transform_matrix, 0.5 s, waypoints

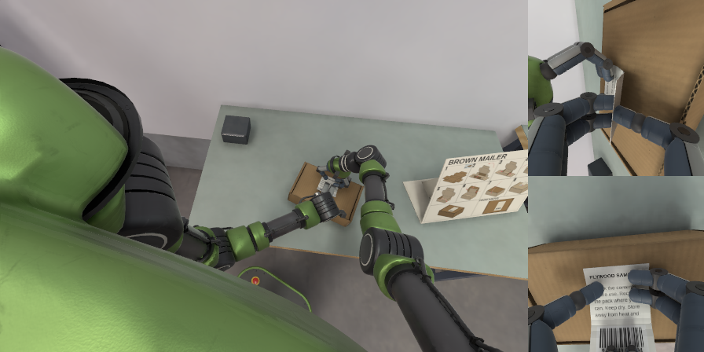R 602 39 86, -1 4 -100, 9 -100 -4, 26, tips 0 -22 130, 12 21 131, -12 21 131. L 537 33 112, 83 9 -56, -55 -6 -83, 0, tips 0 4 126, 12 -7 130, -12 -7 130. Base. Camera 89 34 969, 39 25 -89, 53 -85 0
right matrix: 0.996 0.089 -0.011 0.602 0.089 -0.995 0.036 0.039 -0.008 -0.037 -0.999 0.086; gripper: 0.026; thumb: 0.000 -0.022 0.130; index: 0.012 0.021 0.131; middle: -0.012 0.021 0.131
left matrix: 0.103 -0.555 0.826 0.537 -0.995 -0.057 0.086 0.033 -0.001 -0.830 -0.558 0.112; gripper: 0.000; thumb: 0.000 0.004 0.126; index: 0.012 -0.007 0.130; middle: -0.012 -0.007 0.130
base: 0.000 0.000 0.000

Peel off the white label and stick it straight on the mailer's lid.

right matrix: 0.996 0.089 -0.009 0.602 0.089 -0.995 0.037 0.039 -0.006 -0.037 -0.999 0.082; index: 0.012 0.022 0.131; middle: -0.012 0.022 0.131
left matrix: 0.103 -0.554 0.826 0.537 -0.995 -0.057 0.086 0.033 -0.001 -0.830 -0.557 0.112; thumb: 0.000 -0.002 0.126; index: 0.012 0.011 0.113; middle: -0.012 0.011 0.113
